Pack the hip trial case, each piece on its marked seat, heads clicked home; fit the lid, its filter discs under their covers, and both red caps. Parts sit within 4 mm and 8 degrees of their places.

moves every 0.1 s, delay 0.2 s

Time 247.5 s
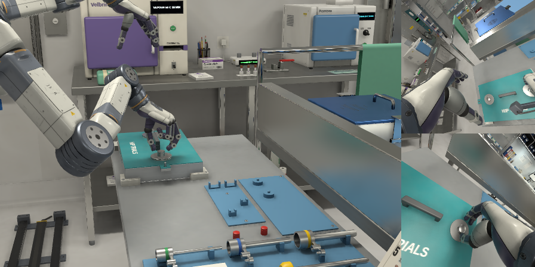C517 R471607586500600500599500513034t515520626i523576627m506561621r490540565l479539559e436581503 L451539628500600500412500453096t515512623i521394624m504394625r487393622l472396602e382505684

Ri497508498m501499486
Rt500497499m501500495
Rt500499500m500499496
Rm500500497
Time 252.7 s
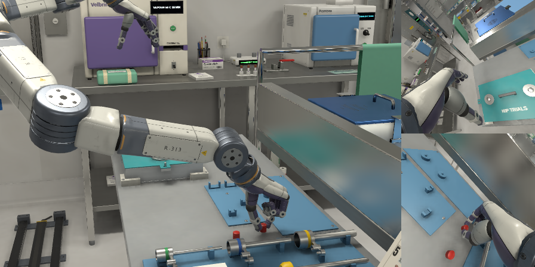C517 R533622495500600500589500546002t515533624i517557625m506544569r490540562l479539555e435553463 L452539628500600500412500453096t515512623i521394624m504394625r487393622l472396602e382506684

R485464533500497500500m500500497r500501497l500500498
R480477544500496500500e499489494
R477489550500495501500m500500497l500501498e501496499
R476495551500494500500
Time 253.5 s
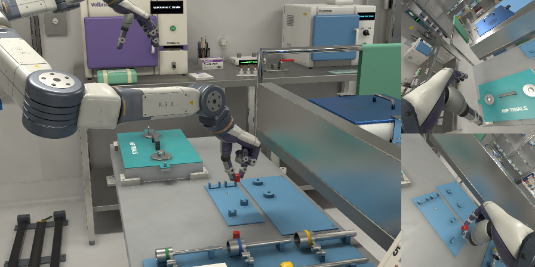C517 R519603524501600500583500556002t515533624i517557625m506544563r490541557l479540552e435546459 L452539628500600500412500453096t515512623i521394624m504394625r487393622l472396602e382506684

R476500551500492500500
R477500552501492500500r499502499l500501500
R476500552501491500500
R476500551500491500500
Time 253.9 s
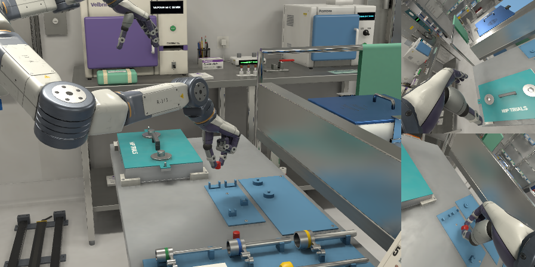C517 R508603545500600500577500564003t515533624i517557625m506545563r490542556l478541551e438553466 L452539628500600500412500453096t515512623i521394624m504394625r487393622l472396602e382506684

R475500552500491500500
R476500553500491500500
R476500552500491500500
R476500551500492500500
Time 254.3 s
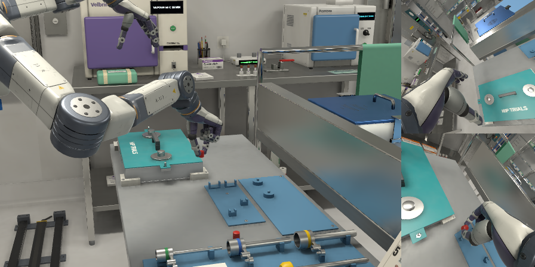C517 R498603567500600500568500573003t515533624i517557625m506545563r490543556l478542551e442561477 L451539628500600500412500453096t515512623i521394624m504394625r487393622l472396602e382506684

R476500551500492500500
R475500552500491500500e509509539
R476500552500491500500
R476500551501492500500
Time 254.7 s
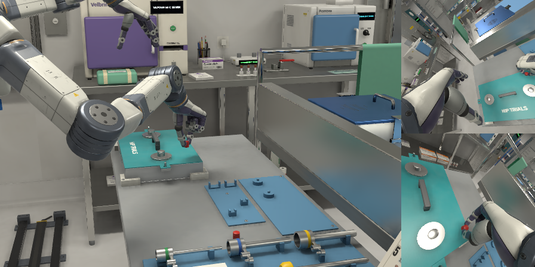C517 R488603589500600500558500581003t515533624i517557625m506545563r490543556l478542551e445568492 L452539628500600500412500453096t515512623i521394624m504394625r487393622l472396602e382506684

R476500552501492500500t504516494
R476500551500492500500
R476499552500492500500
R475500552500493500500
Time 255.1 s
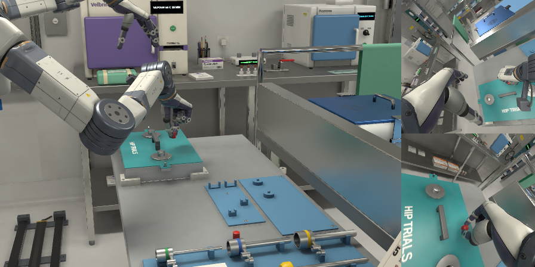C517 R477604611500600500548500588003t515533624i517557625m506545563r490543556l478542551e448571510 L452539628500600500412500453096t515512623i521394624m504394625r487393622l472396602e382506684

R476500551500494500500
R475500552501494500500t501516495
R476500552501494500500
R476502551500495500500
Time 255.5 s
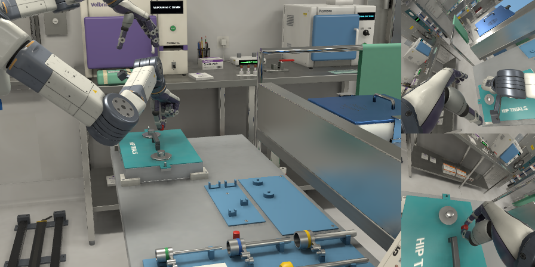C517 R466604633500600499538501592002t517534623i517558625m506545563r490543556l478542551e447571530 L452539628500600500412500453096t515512623i521394624m504394625r487393622l472396602e382506684

R480505543500496499500
R484508533501497499500e491494529
R491508519
R497507507
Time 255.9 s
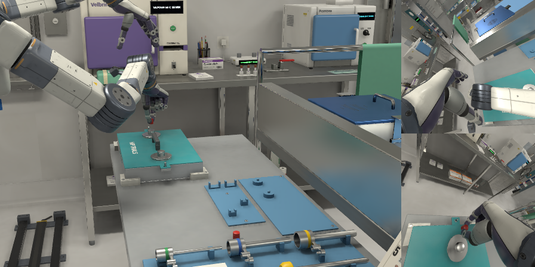C517 R456605653500600499531501595003t517534624i517558625m506545563r490543556l478542551e442569549 L451539628500600500412500453096t515512623i521394624m504394625r487393622l472396602e382506684

hold
hold
R500500500
hold
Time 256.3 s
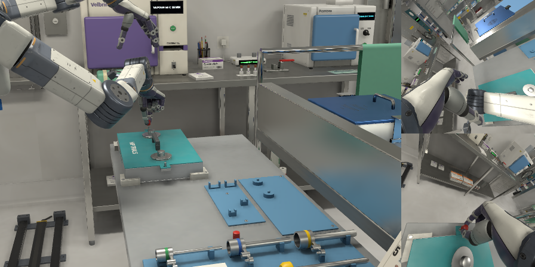C517 R454607659500600500530500595003t517534624i517558625m506545563r490543556l478542551e440569553 L452539628500600500412500453096t515512623i521394624m504394625r487393622l472396602e382505684

Rt501519493i503481492
R500501500498500500500t501522492i503478491
R501502501496500499500t502522491i503478490
R500503501
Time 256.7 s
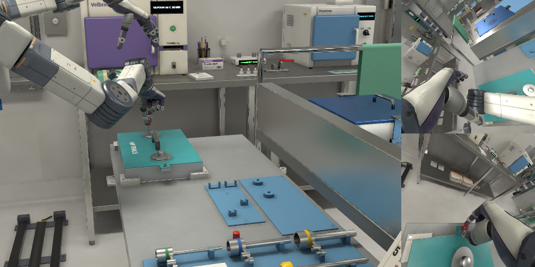C517 R454607659500600500530500595003t516534624i517557625m506545563r490543556l478542551e440569553 L451539628500600500412500453096t515512623i521394624m504394625r487393622l472396602e382505684

R500503501t505522492i500478490
R500506500
R500509500
R500511499t507522491
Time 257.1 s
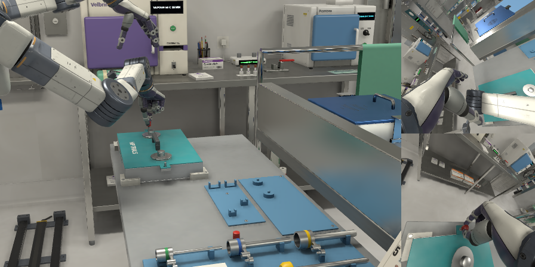C517 R454609659501600497530503595002t514534623i518557625m506545563r490543556l478542551e440568555 L451539628500600500412500453096t515512623i521394624m504394625r487393622l472396602e382505684

R500510500
R500509500
R500510499i500477489
R500510499
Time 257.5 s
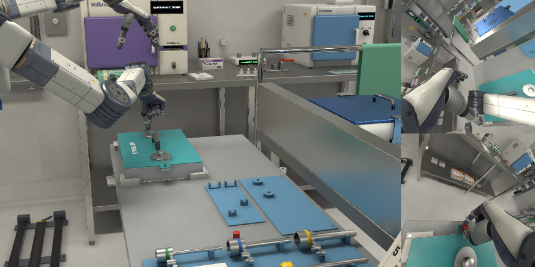C517 R454612659501600497530502595001t514535623i520557626m506545563r490543556l478542551e439569555 L451539628500600500412500453096t515512623i521394624m504394625r487393622l472396602e382505684

R500508499
R501504499t509522492i503478490
R501500498
R501498498i504480491
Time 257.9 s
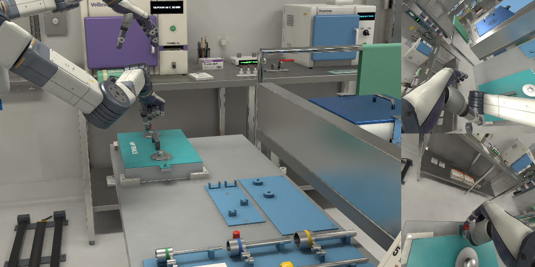C517 R454612659501600498530502596001t514534623i517557625m506545563r490543556l478542551e439569555 L451539628500600500412500453096t515512623i521394624m504394625r487393622l472396602e382505684

R501497499
R500497499
hold
Rt503522491i504478491
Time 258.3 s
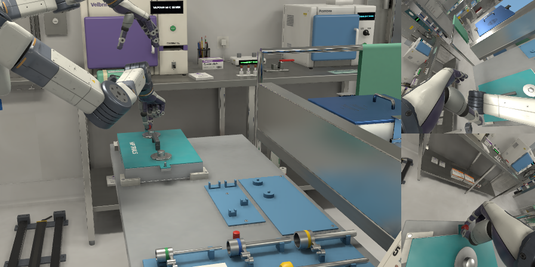C517 R454612659501600497530503595002t517534624i516557625m507545563r490543556l478542551e439569555 L452540628500600500412500453096t515512623i521394624m504394625r487393622l472396602e382506684

hold
hold
Rt501521492i504477490
R499499500t500516494i502482493
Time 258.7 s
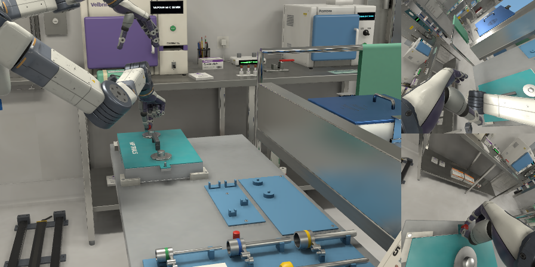C517 R454612659501600497530503595002t519535624i517558626m507545563r490543556l478542551e439569555 L452539628500600500412500453096t515512623i521394624m504394625r487393622l472396602e382505684

R499500500t500506498i501494498
R500500500t501499500i501501500
Rt501497500i501503500
Rt501495500i500505500
Rt498493500i499508499m500499505r500498504l501498503
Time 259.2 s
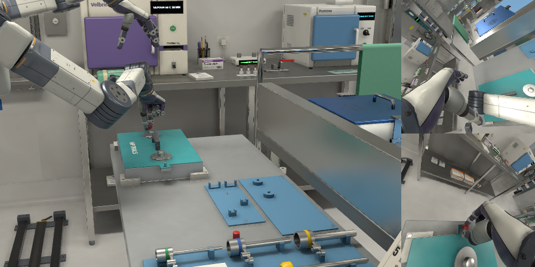C517 R454612659501600497530502595003t519533624i516559626m507545563r490543556l478542551e439569555 L452539628500600500412500453096t515512623i521394624m504394625r487393622l472396602e382505684

Rt497495500m500499504r500499504l500499503
Rt497498500i499504500m500499508r500498507l501498506
R501493495t497500500i499500500r500500504l500499503
R504481489500501500500t498500500i499500500
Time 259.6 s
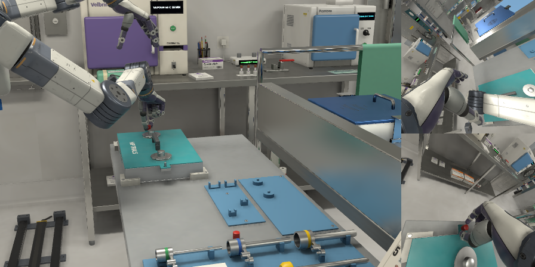C517 R454612659501600497530503595013t518527624i516566625m507544566r490542558l478541553e439569555 L451539628500600500412500453096t515512623i521394624m504394625r487393622l472396602e382505684

R509477476500503500500m500500502r500500502l500500502
R514479461500505500500m500500502r500500502
R517486452500506500500m500500502r500500502
R519491448500507500500m500500502r500500502l501500502
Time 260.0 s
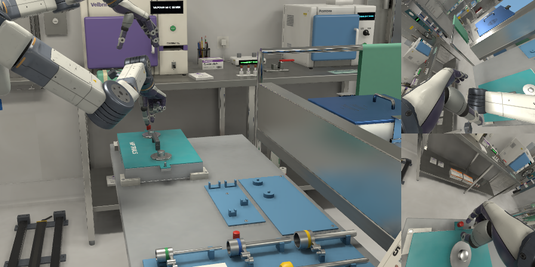C517 R456606654501600497532502595014t515527624i515567625m507543571r490541563l478540556e442569550 L451539628500600500412500453096t515512623i521394624m504394625r487393622l472396602e382505684

R519495448500508501500e510503453
R519498447500509501500r500499501
R519499447500510500500r500499501
R519500448499510500500
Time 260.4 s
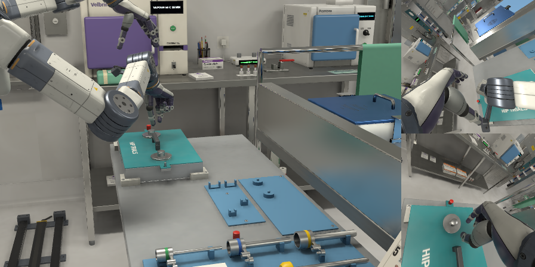C517 R464601633501600498541502591014t515527624i515568625m507543573r490541565l479540559e447571531 L452539628500600500412500453096t515512623i521394624m504394625r487393622l472396602e382506684

R519500448499510500500
R519500448500511500500
R519500448500512500500
R519500448500512500500
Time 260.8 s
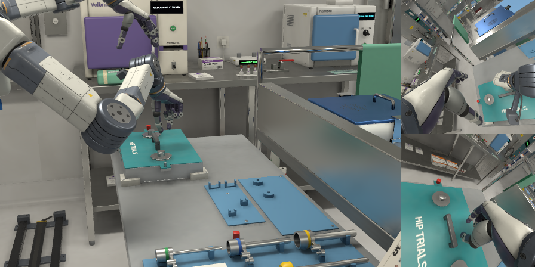C517 R472601611501600498554501584014t515527624i515568625m507543574r490540566l479540559e447572511 L451539628500600500412500453096t515512623i521394624m504394625r487393622l472396602e382506684

R518500449500512501500
R518500448500512500500e492486457
R519500448500512500500
R520500447500512500500
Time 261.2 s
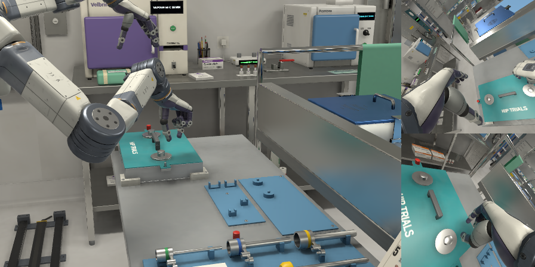C517 R480601589500600498568501573014t515527624i515568625m507543574r490540566l479540559e444569492 L452539628500600500412500453096t515512623i521394624m504394625r487393622l472396602e382506684

R519501448500512500500
R518501448500513500500
R519500447500513500500
R519500447500512500500
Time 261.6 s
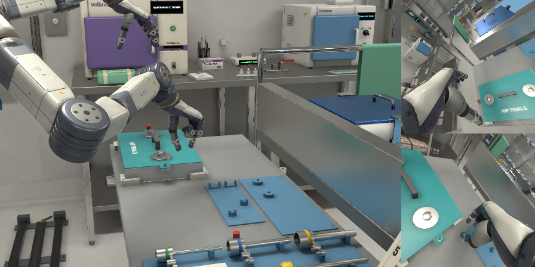C517 R488601569500600499579501562014t515527624i515568625m507543574r490540566l479540559e440562475 L452539628500600500412500453096t515512623i521394624m504394625r487393622l472396602e382506684

R519500447500512500500
R519500447500512500500
R519500448500511500500
R519500448500510500500
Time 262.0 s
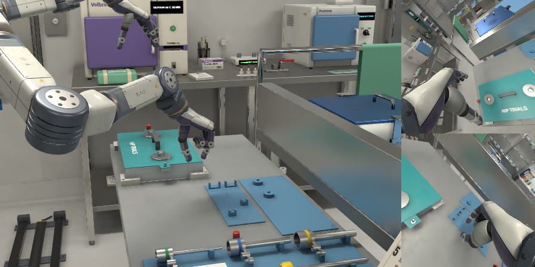C517 R497601544500600499590500544014t515527624i515568625m507543574r490540566l479540559e434553461 L451539628500600500412500453096t515512623i521394624m504394625r487393622l472396602e382506684

R519501448500510500500
R519502448500510500500
R519505448500509500500
R519508448500508500500
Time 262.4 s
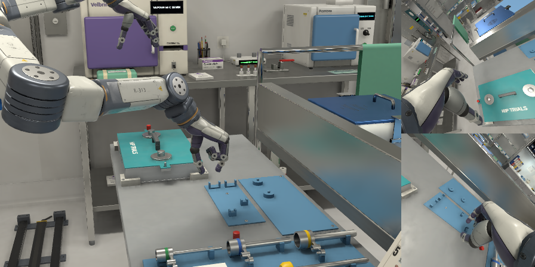C517 R505601522500600499595500530014t515527624i515568625m507543574r490540566l479540559e429540452 L451539628500600500412500453096t515512623i521394624m504394625r487393622l472396602e382506684

R518514450500507500500
R517521452500507500500
R513527463500505499500
R508530478
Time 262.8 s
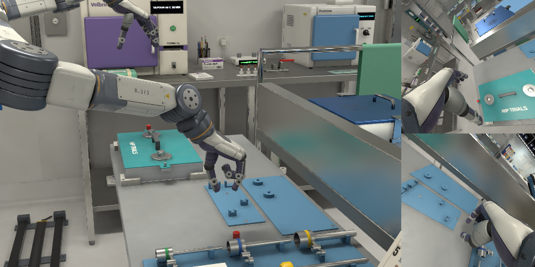C517 R513604501499600500598501518014t515527624i515568625m507543574r490540566l479540559e427531448 L451539628500600500412500453096t515512623i521394624m504394625r487393622l472396602e382506684

R503525490500501500500
R501516497
hold
hold
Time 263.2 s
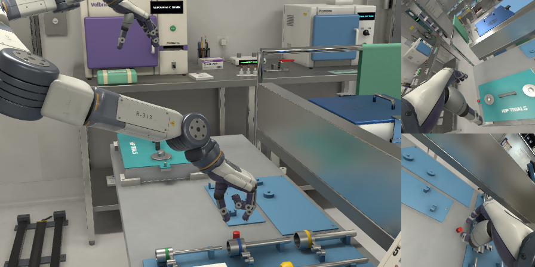C517 R517616489500600501599500514014t515527624i515568625m507543574r490540566l479540559e426536448 L452539628500600500412500453096t515512623i521394624m504394625r487393622l472396602e382506684

R500500500
hold
hold
R500505500
R500511500
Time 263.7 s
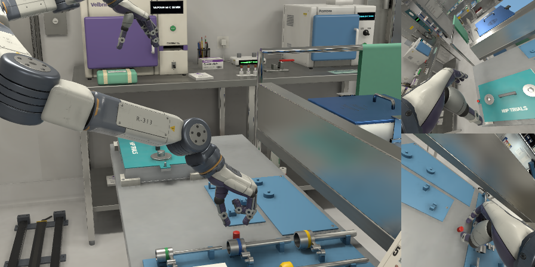C517 R517617489500600500599500513014t515527624i515568625m507543574r490540566l479540559e426537449 L451539628500600500412500453096t515512623i521394624m504394625r487393622l472396602e382506684

R500514500
R501514500t500501500i500498500
R501510500t500504500i500496500e502505503
R500506500
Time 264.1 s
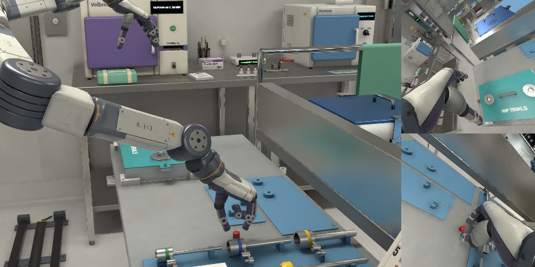C517 R517621489500600500599500514014t515527624i515568625m507543574r490540566l479540559e426540450 L451539628500600500412500453096t515512623i521394624m504394625r487393622l472396602e382506684

Ri501496500
Rt500503500i501496500
Rt500503500i501496500
Ri500496500
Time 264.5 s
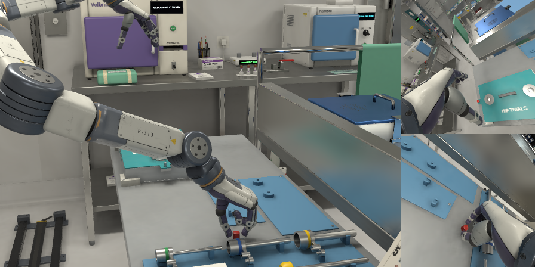C517 R518624489500600500599500513008t515530624i515564625m507543574r490540566l479540559e427542450 L452539628500600500412500453096t515512623i521394624m504394625r487393622l472396602e382506684

Rt500503500i500496500
Rt500499500i500499500
Rt500506498i501494498m500500499r500500499l500500499
R500499500t501512496i502488495m500500497r500500497l500500497
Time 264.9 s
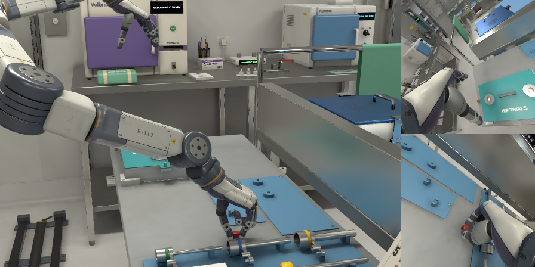C517 R518624489500600500599500513004t515532624i516560626m507543574r490540566l479540559e427542450 L452539628500600500412500453096t515512623i521394624m504394625r487393622l472396602e382506684

R500498500t501517494i502485494
R500491501m500500497r500500497
R499481502t502516495m500500497r500500497l501501498
R494471511m500500497l501501498
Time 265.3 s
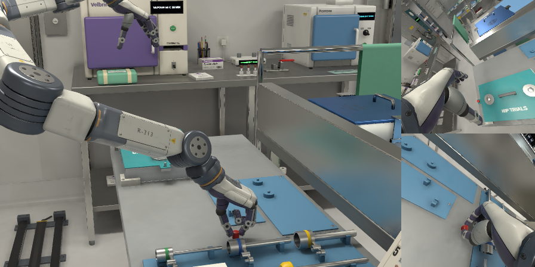C517 R517623489500600500599500513002t515533624i516558625m507543572r490540564l479540557e427541450 L452539628500600500412500453096t515512623i521394624m504394625r487393622l472396602e382506684

R487465524m500500497r500500497l501501498
R480468537m500500497r500500497l500500498
R476479545
R474488550m500500497r500501497l500500498
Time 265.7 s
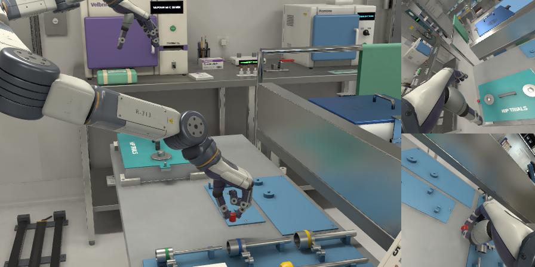C517 R515612494500600500599500513002t515534624i516558625m507543568r490540561l479541555e426533448 L452539628500600500412500453096t515512623i521394624m504394625r487393622l472396602e382506684

R474493551
R474496551
R473498551m500501498r500501499l500501499
R472499552
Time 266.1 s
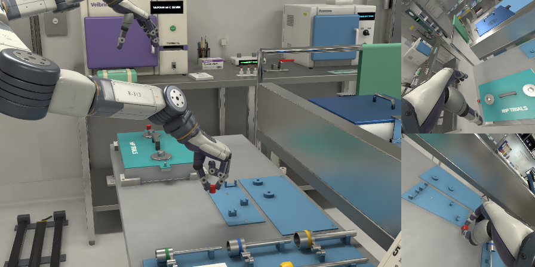C517 R504606514500600500599500513002t515534624i516558625m507544565r490541558l479541552e427537449 L451539628500600500412500453096t515512623i521394624m504394625r487393622l472396602e382506684

R473500551
R473501552r500501499l500500499
R473501551
R472501552e511535539
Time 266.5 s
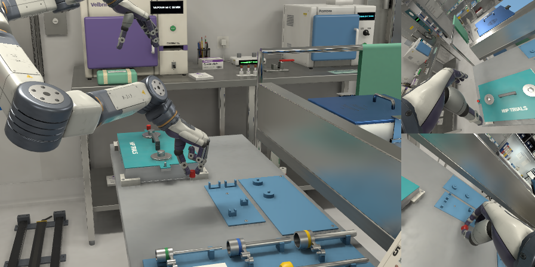C517 R492605536500600500599500513002t515534624i516558625m507545563r490542557l478542552e429553458 L451539628500600500412500453096t515512623i521394624m504394625r487393622l472396602e382506684

R473502552e511532543
R476502546
R479503539
R487504525
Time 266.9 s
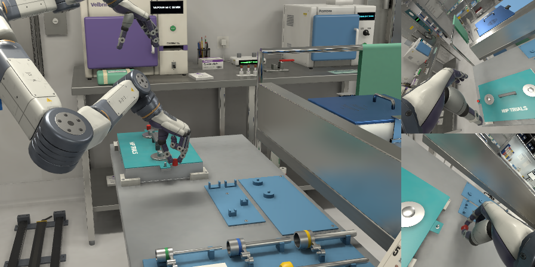C517 R481606557500600500599500513002t515534624i516558625m507545563r490542556l478541551e433568474 L452539628500600500412500453096t515512623i521394624m504394625r487393622l472396602e382506684

R493504513
R498503504
hold
hold
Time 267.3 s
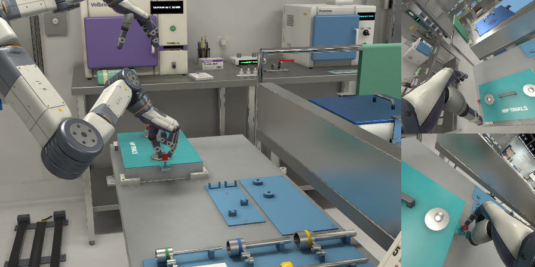C517 R474607569500600500599500513002t515534624i516558625m507545563r490542556l478541551e434575485 L451539628500600500412500453096t515512623i521394624m504394625r487393622l472396602e382506684

hold
R500502500t502518494i503483494r499501500
R500505500500500499500t503521492i504480492
R500508500t503522491i504479491
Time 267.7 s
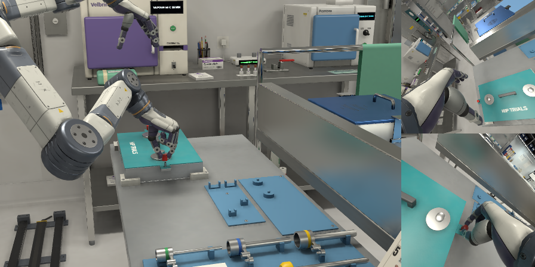C517 R474607569500600500599500513002t515534624i516558625m507545563r490542556l478541551e434575485 L451539628500600500412500453096t515512623i521394624m504394625r487393622l472396602e382506684

R500509500i503478490
R500510500i499478490
R500510500
R500509499t506520493i504480492
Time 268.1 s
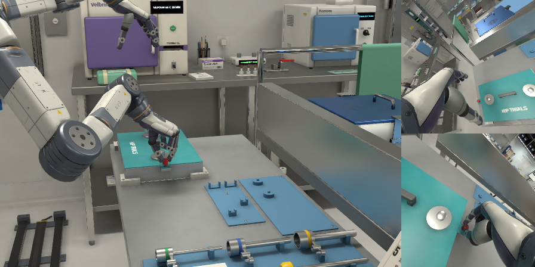C517 R474611569501600500599499514001t512536623i517558625m507545563r490543556l478541551e433576485 L451539628500600500412500453096t515512623i521394624m504394625r487393622l472396602e382506684

R500510499t505522492i504479491
R500509499
hold
R500502500
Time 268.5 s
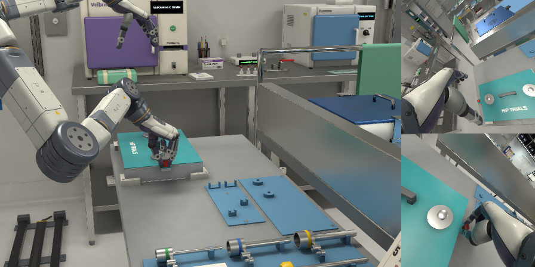C517 R474613569501600501599499514001t515535623i517558625m507544563r490543556l478541551e432577484 L451539628500600500412500453096t515512623i521394624m504394625r487393622l472396602e382506684

R500498500
R500496500
R500495500
Rt505522491i501478490
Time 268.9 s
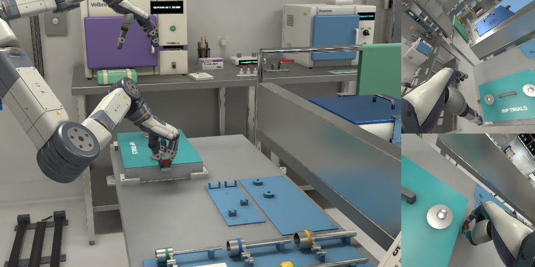C517 R474612569501600500599499513001t515535623i519558625m507544563r490543556l478541551e432577484 L452540628500600500412500453096t515512623i521394624m504394625r487393622l472396602e382506684

hold
hold
hold
R500497502t503517494i498482492
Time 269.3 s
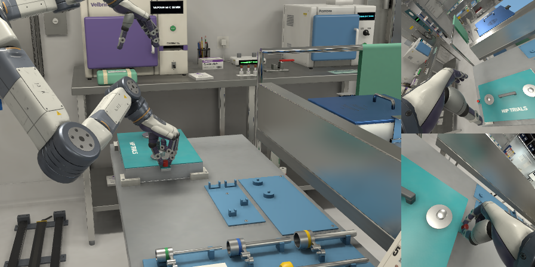C517 R474612569500600500599500513001t516535624i521558625m507544563r490543556l478541551e432577484 L452539628500600500412500453096t515512623i521394624m504394625r487393622l472396602e382506684

R500498502t501506498i498494498
Rt500499500i500501500
R500499501t501497500i501504500
Rt501496500i501505500
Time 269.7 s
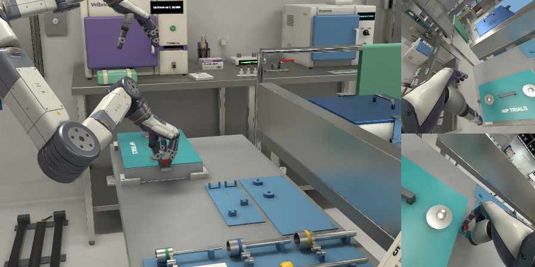C517 R474612569500600500599499513002t515534624i520558625m507544563r490543556l478541551e432577484 L452539628500600500412500453096t515512623i521394624m504394625r487393622l472396602e382505684

Rt500495500i498507500m500499505r500498503l501499504
Ri497505500m499500506r500499503l500499503
R499499499i495503500m499501507r500498506l501498506
R499488499i497501500m499500506l500499503
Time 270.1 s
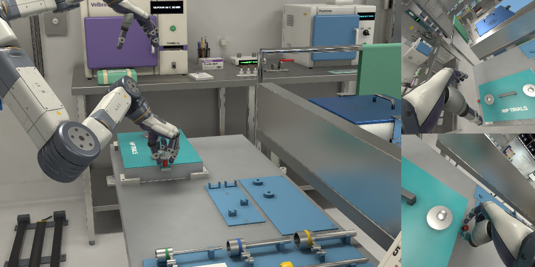C517 R474612569501600500599499513009t516530624i521563625m507544564r490543557l478541551e432577485 L451539628500600500412500453096t515512623i521394624m504394625r487393622l472396602e382506684

R501475498t499493500i497507500m500499505l500500503e509492499
R503463495t500481500i499519500r500500502l500500502e513487498
R505457489500499500500t500471500i499530500m500500502r500500502e513483494
R510460480500498500500t501469500i500530499l501500502
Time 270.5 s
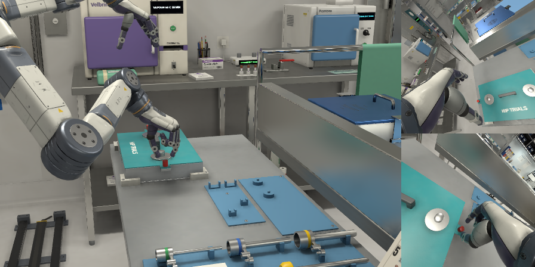C517 R474605569501600501599499513017t515525624i516569625m506543573r490541562l478540557e434575485 L451539628500600500412500453096t515512623i521394624m504394625r487393622l472396602e382506684

R515468470500497500500t500477499i500521498r500500502
R519482461500496501500t500487498i500511498l501500501
R521492457499495501500
R519498461499496501500r500499501
